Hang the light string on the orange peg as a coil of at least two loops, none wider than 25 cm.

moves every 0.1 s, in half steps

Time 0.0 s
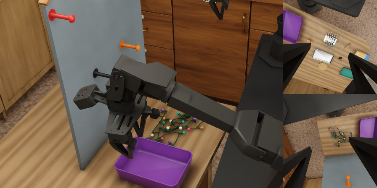C538 R548684574501600501464501407066 L481685435501600500464500407066

R502488503498500504492 L500494500501500502500
R495518504
R482564506498502504491
R471606508495504504500
R466628515496506505493
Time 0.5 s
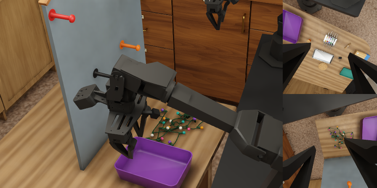C538 R545697574502600502463502407044 L481685435501600500464500407066

R462636515496506505500
R459636512496506505492
R455636513495506506500
R449646515496506505492
R449654512497506502500
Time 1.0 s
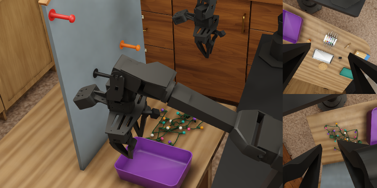C538 R536726576500600500460500409027 L481685435501600500464500407066

R454654509498506501493
R460652507498506501500
R462652505
R463646507497506502500
R464634512
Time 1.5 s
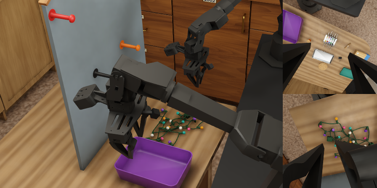C538 R529757578500600500456500410021 L481685435501600500464500407066

R467622512498506504500
R468616511500506503500
R474592509
R482556506498504501500
hold
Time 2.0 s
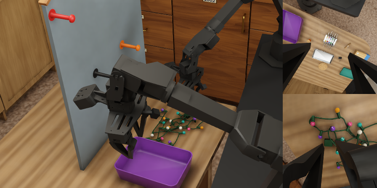C538 R524777580500600500453500412021 L481685435501600500464500407066

hold
R493500498498500504497
R492522496
R490550497
R493572498
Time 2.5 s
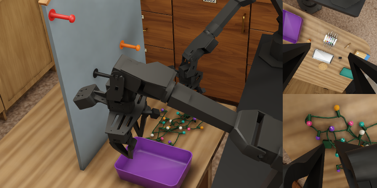C538 R523782580499600499453499412018 L481685435501600500464500407066

R494576499
R496566501
R497552500
R497536500
R497524500
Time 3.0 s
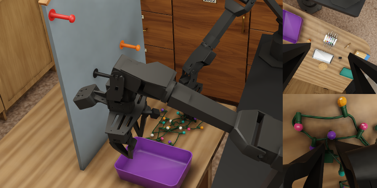C538 R523795580499600499453499412018 L481685435501600500464500407066

hold
R497508500500500500482
hold
hold
hold
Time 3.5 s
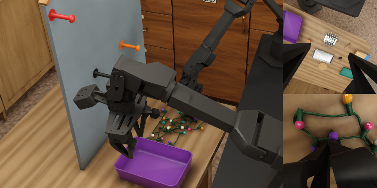C538 R524796580500600500453500412001 L481685435501600500464500407066

hold
hold
hold
hold
hold
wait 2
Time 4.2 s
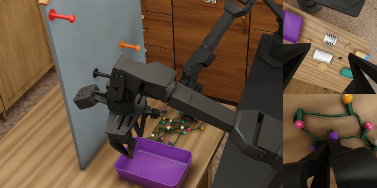C538 R524796580500600500453500412001 L481685435501600500464500407066

hold
hold
hold
hold
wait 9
R499462496
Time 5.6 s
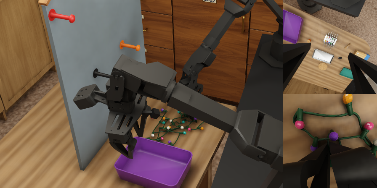C538 R524796580500600500453500412001 L481685435501600500464500407066

R503424498498502504500
R498380497495514511500
R482342493494530522500
R469326498492548530500
R462322505489560535500
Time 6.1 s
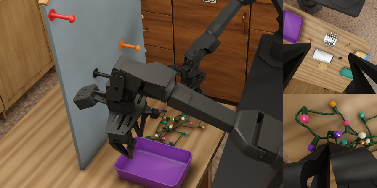C538 R524779581494600499441496420000 L481685435501600500464500407066

R457320512485564538500
R453318514482566540500
R453314517479568540500
R451308518475568540500
R450300519472566543500
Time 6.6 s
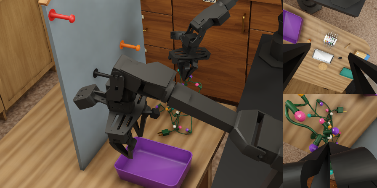C538 R516749583472596498413473458000 L481685435501600500464500407066

R450298524469564542500
R452296525465564543500
R450300524462562543500
R450322519459560542500
R449356515456558542500
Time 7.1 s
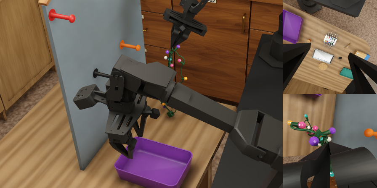C538 R507717587448586497415449508000 L481685435501600500464500407066

R442408512452556543500
R434454508450554544500
R430494509447552543500
R437526509449546539500
R454532504466530528500
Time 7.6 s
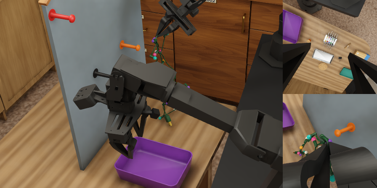C538 R495711589427568495443442559000 L481685435501600500464500407066

R474518502483512517500
hold
hold
hold
R497492502
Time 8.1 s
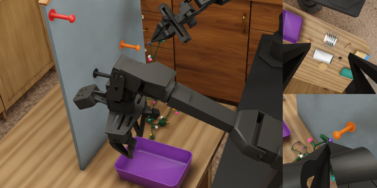C538 R492715589422563495450443565000 L481685435501600500464500407066

hold
hold
hold
hold
hold
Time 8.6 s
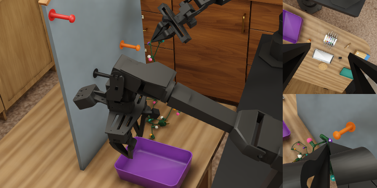C538 R492715589422563495450443565000 L481685435501600500464500407066

hold
hold
hold
hold
hold
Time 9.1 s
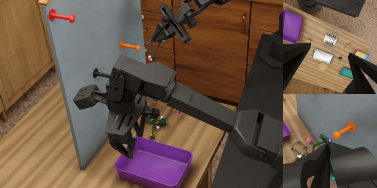C538 R492715589422563495450443565000 L481685435501600500464500407066

hold
hold
hold
hold
hold
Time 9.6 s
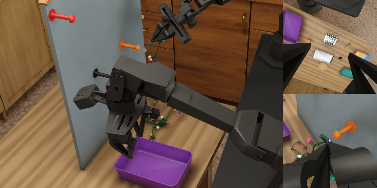C538 R492715589422563495450443565000 L481685435501600500464500407066

hold
hold
R476490498
R455492496
R438488500
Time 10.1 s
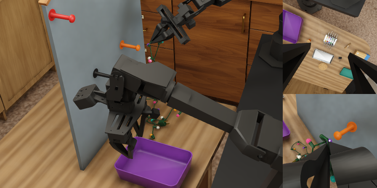C538 R490716588423563495449443565000 L481685435501600500464500407066

R434484511
R437482519
R442482525
R448480530
R452484540
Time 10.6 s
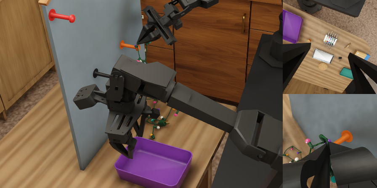C538 R479717591423563494449443565000 L481685435501600500464500407066

R457486549
R461490548
R469498542
R478510538
R488508524
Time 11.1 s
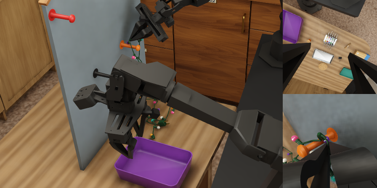C538 R473719600422563495450443565000 L481685435501600500464500407066

R495504511
hold
hold
hold
hold
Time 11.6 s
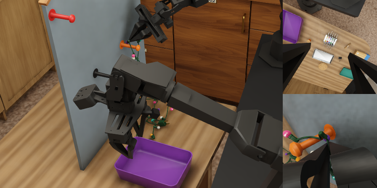C538 R473721601422563495450444566000 L481685435501600500464500407066

hold
hold
hold
hold
hold
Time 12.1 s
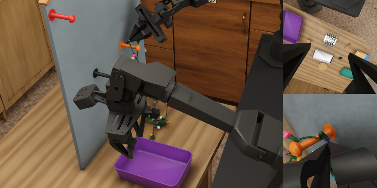C538 R473721601422563495450444566000 L481685435501600500464500407066

hold
hold
hold
hold
hold
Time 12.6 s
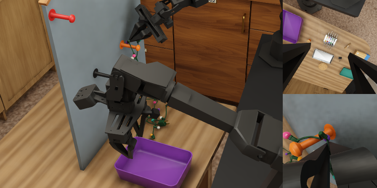C538 R473721601422563495450444566000 L481685435501600500464500407066

hold
hold
hold
hold
hold
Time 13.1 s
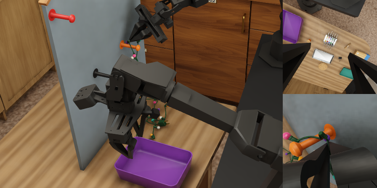C538 R473721601422563495450444566000 L481685435501600500464500407066

hold
hold
hold
hold
hold
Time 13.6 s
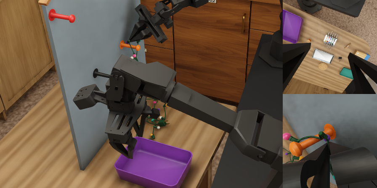C538 R473721601422563495450444566000 L481685435501600500464500407066

hold
hold
hold
hold
hold
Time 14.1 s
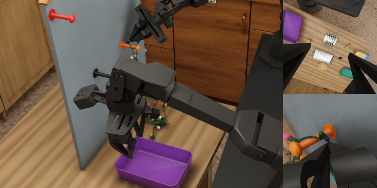C538 R473721601422563495450444566000 L481685435501600500464500407066

hold
hold
hold
hold
hold
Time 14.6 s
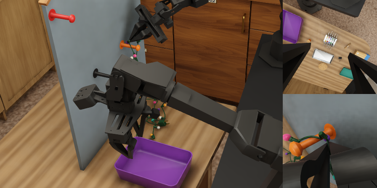C538 R473721601422563495450444566000 L481685435501600500464500407066

hold
hold
hold
hold
hold
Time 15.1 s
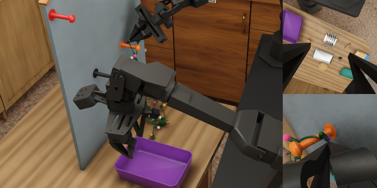C538 R473721601422563495450444566000 L481685435501600500464500407066

hold
hold
hold
hold
hold
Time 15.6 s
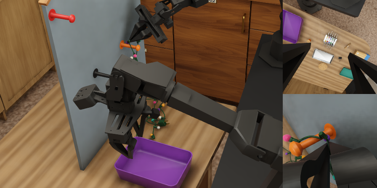C538 R473721601422563495450444566000 L481685435501600500464500407066

hold
hold
R496488501500500503500
hold
hold
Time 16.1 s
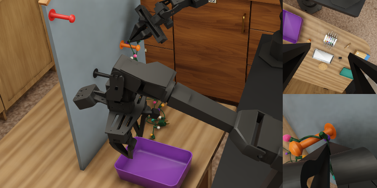C538 R473721601423563495450444566000 L481685435501600500464500407066

hold
hold
R497484502500500503513
hold
hold
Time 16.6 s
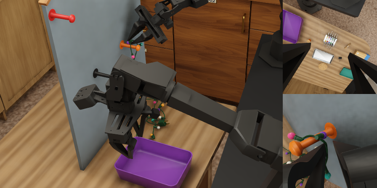C538 R473722601423563495449444566013 L481685435501600500464500407066

hold
hold
R496482501
hold
hold
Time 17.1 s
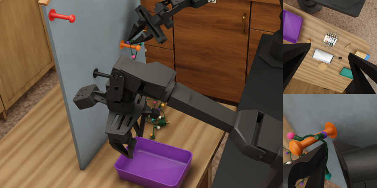C538 R473722601423563495449444566013 L481685435501600500464500407066

R500480503
R517474510
R540466518
R571450523
R596430519
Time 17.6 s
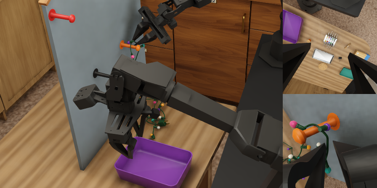C538 R478723603424565495448445565013 L481685435501600500464500407066

R612432508
R622450490502498506500
R620490464518490497500
R609530446535482484500
R584572432550476473500
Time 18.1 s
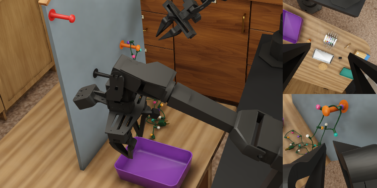C538 R500721601426568498445442560013 L481685435501600500464500407066

R557598426554472468504
R527626426555470463500
R505642429553470461503
R489642434549468462500
R486640441545468460500
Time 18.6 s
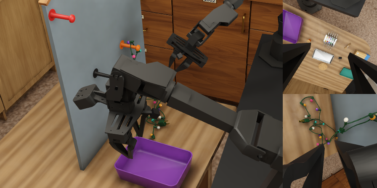C538 R507747587446583513420445524019 L481685435501600500464500407066

R481634454541466458500
R478626469537468456500
R472616488533466454500
R470604502529468454500
R473568507521480467500
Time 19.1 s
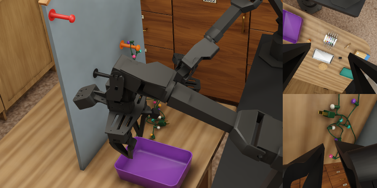C538 R505775581470592527405473488019 L481685435501600500464500407066

R479532508510492483500
hold
hold
hold
hold
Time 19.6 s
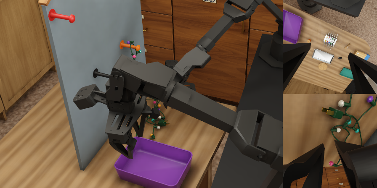C538 R503781583478593530403482484019 L481685435501600500464500407066

hold
hold
hold
hold
hold
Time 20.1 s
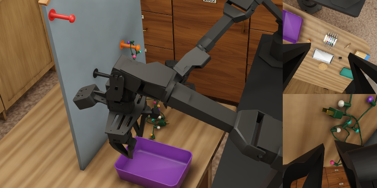C538 R503781583478593530403482484019 L481685435501600500464500407066

hold
hold
hold
hold
hold
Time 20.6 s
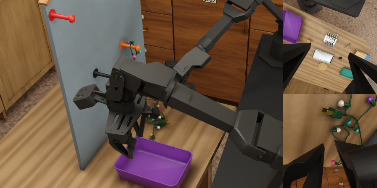C538 R503781583478593530403482484019 L481685435501600500464500407066

hold
hold
hold
hold
hold
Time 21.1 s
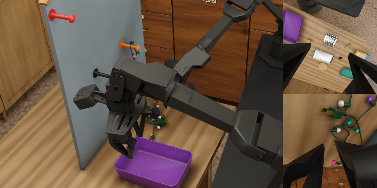C538 R503781583478593530403482484019 L481685435501600500464500407066

hold
hold
hold
hold
hold
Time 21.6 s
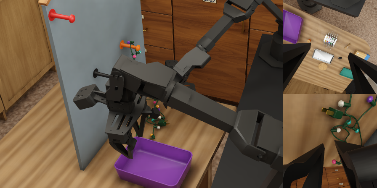C538 R503781583478593530403482484019 L481685435501600500464500407066

hold
hold
R478506506498484504496
R464528519498468504500
R458544531498454504500
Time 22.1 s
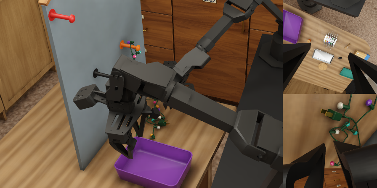C538 R501782582475593528405481477015 L481685435501600500464500407066

R459548539500452503500
R466542532501452504500
R474534519501456504500
R482524506500468503500
R488516501
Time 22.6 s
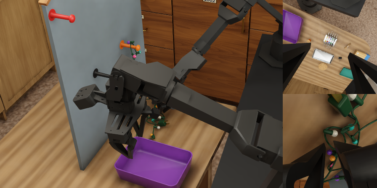C538 R496792588467592519417481448015 L481685435501600500464500407066

hold
R493500500
R493496500500498503500
R493494500500498503485
hold
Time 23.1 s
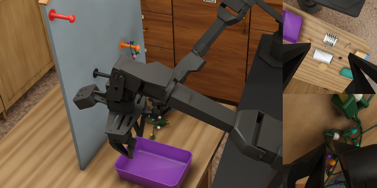C538 R495794588467592518418481446002 L481685435501600500464500407066

hold
hold
hold
hold
hold
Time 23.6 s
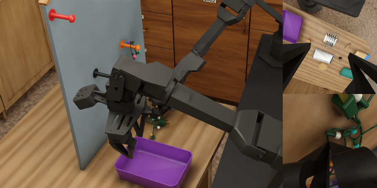C538 R495794588466592518418481446002 L481685435501600500464500407066

hold
hold
hold
hold
hold
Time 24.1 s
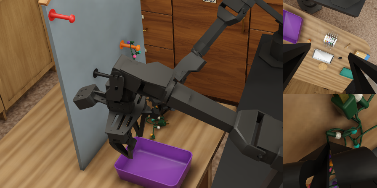C538 R495794588466592518418481446002 L481685435501600500464500407066

hold
hold
hold
hold
hold
hold
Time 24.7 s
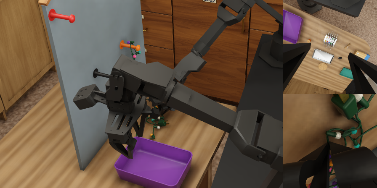C538 R495794588467592518418481446002 L481685435501600500464500407066

hold
hold
hold
hold
hold
hold
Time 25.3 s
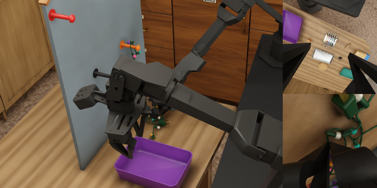C538 R495794588467592518418481446002 L481685435501600500464500407066

R511460492
R527426486498500504500
R531382482494506509500
R522342479486514518500
R513322488479526525500
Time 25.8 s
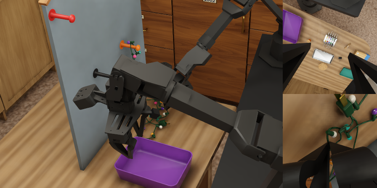C538 R501784587466592518417480448002 L481685435501600500464500407066

R506314498474536532500
R503310500469542535500
R503310500467540536500
R503310500466538535500
R501310502465538533500
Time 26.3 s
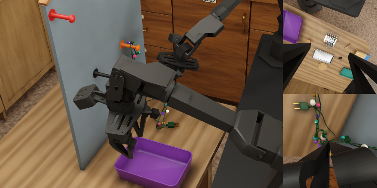C538 R502753587453587512413456478002 L481685435501600500464500407066

R502308503462538533500
R504304502459538532500
R503298500458538533500
R501302502456538535500
R495328504455536533500
